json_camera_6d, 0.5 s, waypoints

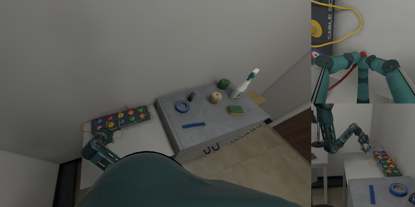R -292 231 701, -10 44 89, 3 90 -44, 4, tips 0 -14 151, -2 -1 147, -12 7 152. Base. Camera 811, 0 -61 -79
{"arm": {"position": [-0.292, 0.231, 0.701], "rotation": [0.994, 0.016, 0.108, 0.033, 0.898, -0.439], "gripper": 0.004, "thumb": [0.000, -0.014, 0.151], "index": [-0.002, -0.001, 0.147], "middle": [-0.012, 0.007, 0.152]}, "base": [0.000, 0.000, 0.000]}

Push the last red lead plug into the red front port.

{"arm": {"position": [-0.311, 0.204, 0.699], "rotation": [0.875, -0.030, 0.482, 0.029, 1.000, 0.010], "gripper": 0.000, "thumb": [0.000, -0.004, 0.146], "index": [-0.007, -0.004, 0.142], "middle": [0.001, -0.002, 0.143]}, "base": [0.000, 0.000, 0.000]}
